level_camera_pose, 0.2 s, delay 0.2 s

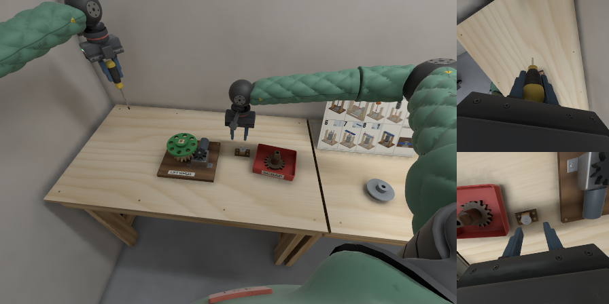R 45 607 600, -1 100 0, -99 -1 11, 42. L -408 387 690, 0 100 0, 69 0 72, 29. Base. Head -18 49. Camera 719, 0 76 65, 100 0 0
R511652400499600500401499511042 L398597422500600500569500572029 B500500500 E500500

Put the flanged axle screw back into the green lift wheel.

R517659401500600500401500510042 L398597422500600500569500572000 E501500
